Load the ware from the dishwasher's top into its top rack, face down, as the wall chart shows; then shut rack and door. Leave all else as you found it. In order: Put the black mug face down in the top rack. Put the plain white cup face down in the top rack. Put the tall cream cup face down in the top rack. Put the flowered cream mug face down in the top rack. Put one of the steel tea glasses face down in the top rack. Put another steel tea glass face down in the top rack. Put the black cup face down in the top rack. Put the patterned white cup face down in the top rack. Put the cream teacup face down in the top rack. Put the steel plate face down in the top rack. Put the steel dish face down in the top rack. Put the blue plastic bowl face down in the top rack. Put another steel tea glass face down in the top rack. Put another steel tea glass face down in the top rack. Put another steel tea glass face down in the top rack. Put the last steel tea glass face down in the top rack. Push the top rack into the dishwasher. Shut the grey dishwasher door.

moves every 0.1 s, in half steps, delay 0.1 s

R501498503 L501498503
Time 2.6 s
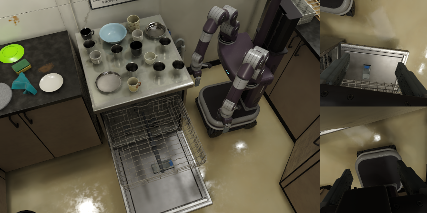C558 R561896554501600501474499597094e583778579 L596887462500600501525501403094e617772491

R504480502
R507454503
R511426505
R514404504
R514392504
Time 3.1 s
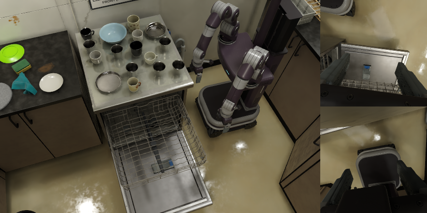C558 R562885554500600500474500597094e588772583 L596887462500600501525501403094e617772491

R513386506
R511384510497500505500
R506386516495498515500
R495390529492496523500
R486396544489496528500
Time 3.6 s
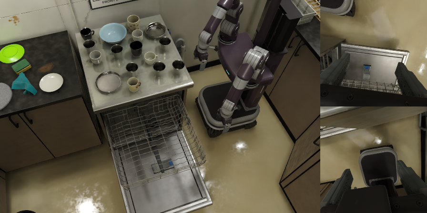C558 R564855557492600497473501596094e603759600 L596888462500600501525501403094e617772491

R472402555486498533500
R460408561487500536500e573486579
R446414563487502536500
R433420561486502535500
R424426557486504535500
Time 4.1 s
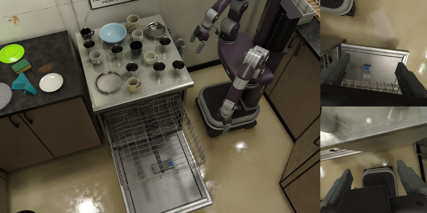C558 R553831571463591483471506596094e623754622 L596887462500600501525501403094e617771491

R416428551484506534500
R407430542485508533500
R400432532484510530500 L500498500
R396436524483512527500
R392438517482512525500
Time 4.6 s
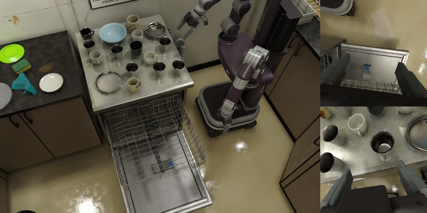C558 R530813581439574472474514596094e629754622 L596887462500600501525501403094e617771491

R391442506483514523500
R391444497481516522500
R393446487480516519500
R399450481479518517500
R419460479478518514500
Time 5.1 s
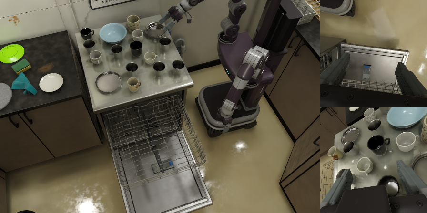C558 R501799579424558470483527595094e613754616 L596887462500600501525501403094e617771491

R450474485481514511500
R475484492488508507500
hold
hold
hold
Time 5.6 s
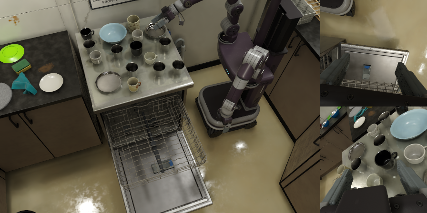C558 R491794576419550471490537592094e604755613 L596887462500600501525501403094e617771491

hold
hold
R503496504 L503496504
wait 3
R502498501 L502496501
R502486501e500488500 L502486501e500488500
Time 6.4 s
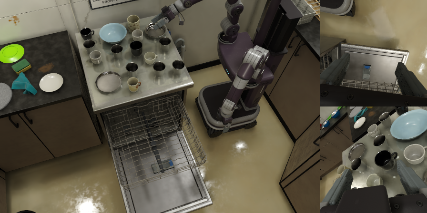C558 R491794576419550471489537592094e604755613 L596887462500600501525501403094e617771491

R502470501e500470500 L502470501e498472499
R504456502e500458500 L500458500e498458499
R504456502e500456500 L502456501e500458500
R501460503e500460500 L501460503e498462499
R501476503e500476500 L501476503e498476499
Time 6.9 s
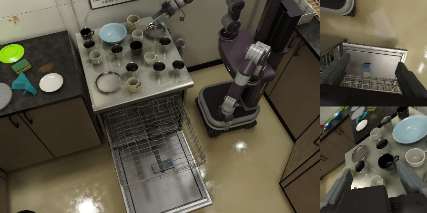C558 R492785576419550471489537592094e604747613 L596878462500600501525501403094e617763491

hold
L502498501
hold
hold
hold
B504501501
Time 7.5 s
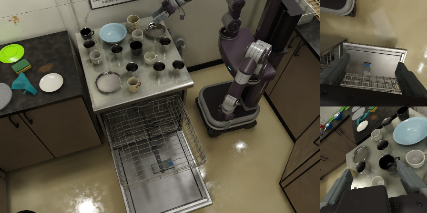C558 R491783576419550471489537592094e604744613 L596877462500600501525501403094e617760491

B514504502
B528508504
B541511507
B551514508
B556516509
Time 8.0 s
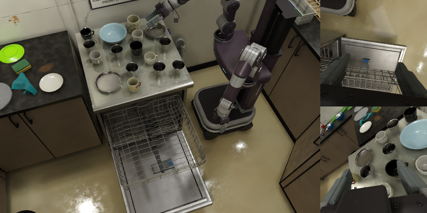C558 R480783567419550469488537592094e594744607 L586876454500600500527501404094e609760485

B559516509
B556515509
B550514508
B540511507
B527507504
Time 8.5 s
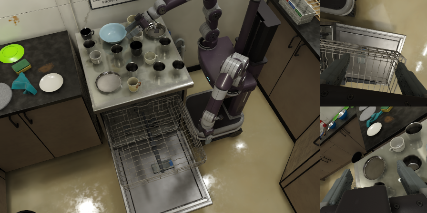C558 R453784546420550467485537592094e567744590 L563877437500600501530501405094e585760468

B513504502
hold
hold
hold
hold
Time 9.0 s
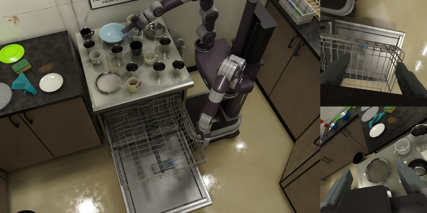C558 R451783543420550466485537592094e561744586 L561876434500600501530501405094e580760464

hold
hold
hold
R508490507502500508500
R512482511506498519500
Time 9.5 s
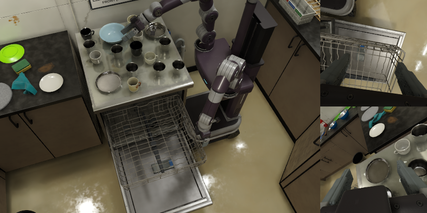C558 R450783542420550466484537592094e561744586 L560876434500600501530501405094e580760464

R512472516510498528500
R507466520512498532500
R500464521513496534500
R494464524513496534500
R490466527515494535500
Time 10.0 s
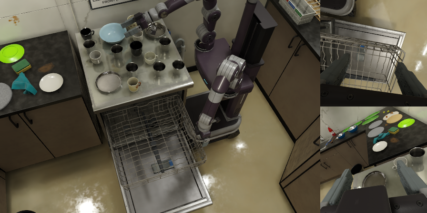C558 R451775546410529468473522594094e567744588 L560876434500600501530501405094e580760464

R488470530515492535500
R487480532517488532500
R488490535521486529500
R493508537523482524500
R499522540524480518500
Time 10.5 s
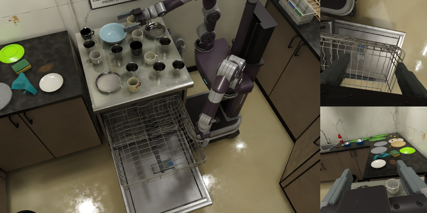C558 R448770554409508460460496592094e566744589 L560877434500600501530501405094e580760464

R508542541526476507500
R515558540527474496500
R521568536525476488500
R523572533524478481500
R527570530523478478500
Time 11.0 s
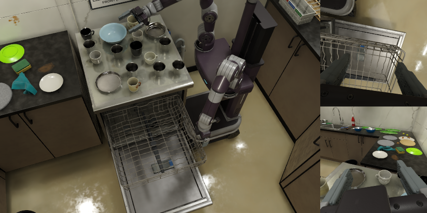C558 R451784564420519443440477577094e560745592 L560876434500600501530501405094e580760464

R529570527522480476500
R530568525521480473500
R531566523522482471500
R530562521522482471500
R529556518521484470500
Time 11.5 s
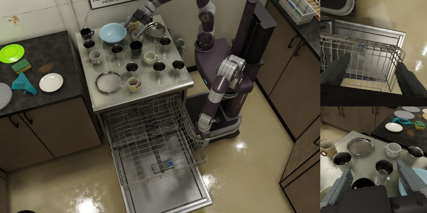C558 R459803571439547436422479559094e555745595 L560876434500600501530501405094e580760464

R527552517521484470500
R526546514521484470500
R524538511519486469500
R520530509518488471500
R512518507514490478500
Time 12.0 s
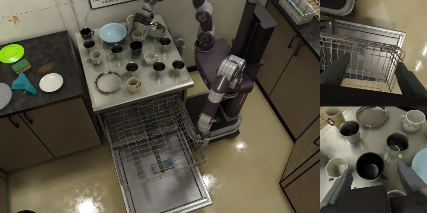C558 R466816575465572440411494545094e549747596 L560876434500600501530501405094e580760464

R509510505510492485500
R505502503505496491500
hold
hold
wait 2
R495516488 L502478501
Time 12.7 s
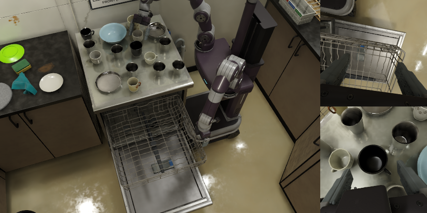C558 R467818576475579443409500540094e545748596 L560876434500600501530501405094e580760464

R491534475 L500458500497504501500
R489544469 L496452495489512503500
R490542472 L494456490483520507500
R491538475 L490456485478524506500
R493530480 L483458482476526507460
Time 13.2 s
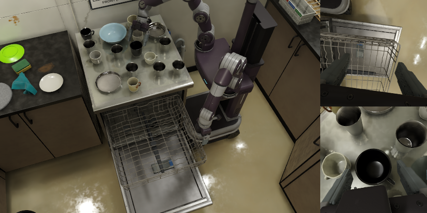C558 R465826570475579443408500540094e541750595 L559868433497600493522494403094e584755471

R495524484 L477460479475528509460
R498518487502500501460 L477462476475528509460
R499510493502500501460 L475464475475528509467
R501502498500502500460 L472466476475528509500
R500502500500500500490 L468466476475528509500
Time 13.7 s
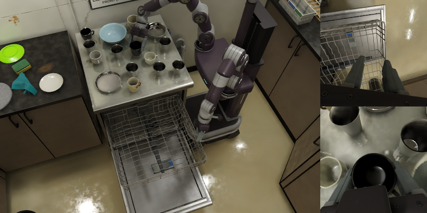C558 R463832566475579444408500540078e537752594 L553858427486595473499472404028e588751479

R500502500500500500490 L468468476475528509500
R500502500500500500490 L468468476473528508500
R502498501 L467468477472526510500
R502480501 L466470479474526511500
R501456498498500499500 L466470479474526511500
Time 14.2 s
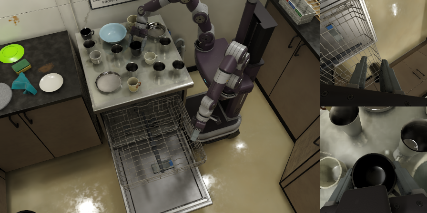C558 R463832566475579444409500540078e537752594 L545849420470585456478449417028e590750483

R504430493492498493500 L467470482472526510500
R509416484484496487500 L467468482472526510500
R512414470477494483500 L467468485471526512500
R513418455472494480500 L465470488473524513500
R514426440468492478500 L465470490471524512500
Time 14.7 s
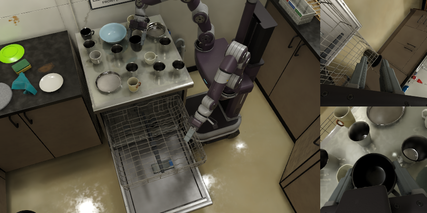C558 R464816562483575436408512538078e539751594 L535841415451568446466428440028e591751483

R517434432468492478500e486508497 L467470494471524512500e493502487
R519440424469492477500 L469468495471524512500
R520446420469492477500 L470470497471524512500
R521448416468492476500 L468468501470524513500
R520450413468494476500 L470468504470524513500
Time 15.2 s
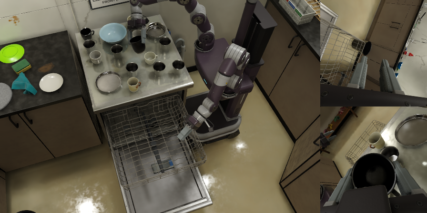C558 R469799543502557418412540526078e535753591 L526833412433548443463412469028e589752481

R521454411469494477500 L471466507470522513500
R522456409469494477500 L473468513472522514500
R521458411468494478500 L474468515471522516500
R521460411467492477500 L476468519469520515500
R519460410468492476500 L479466523469520515500
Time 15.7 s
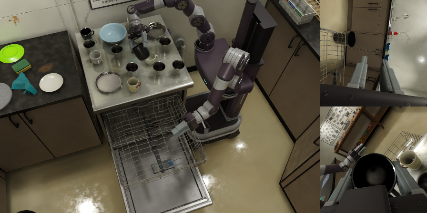C558 R474788519517531407422563507078e531756584 L517825414418524448471404502028e588755477

R518462412469494477500 L479466527471520516500
R519464415469494477500 L479466530471520516500
R519466415469494477500 L483466532470520518500
R517468418469494477500 L485466535470520518500
R515468422469494477500 L486468538470518518500
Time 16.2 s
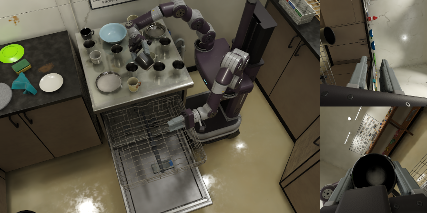C558 R479779495527500404438577483078e526761574 L511816421408499461487406533028e585759474

R516470424468494476500 L486466543470518518500
R513472430469494474500 L487466545470518518500
R512474436470494475500 L489466546469518520500
R512476445469494477500 L490466547471518521500
R510480453469496477500 L491466550471518521500
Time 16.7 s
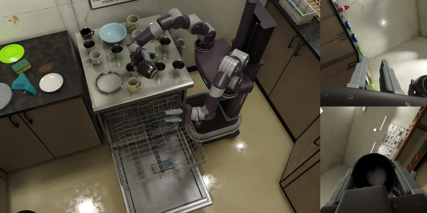C558 R483771475530469410458581458078e522769561 L507808432405476479508419559028e583763471

R507484465471496478500 L493468551471516521500
R503488481478496481500 L492466553470516522500
R501490494484496487500 L492466553470516522500
L492466553471516521500
R503496504496500498500 L492468553471516521500
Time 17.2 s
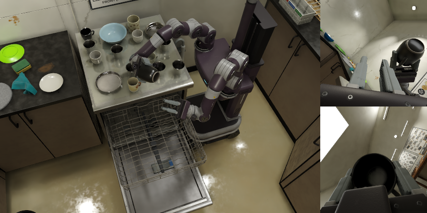C558 R484768466526446420474576440078e521777552 L504799445410456503531442575028e579766470

R503498504 L489466553470516522500
L489466551472516523500
L485466549472516521500
L483468541473514520500
L485474533479510518500
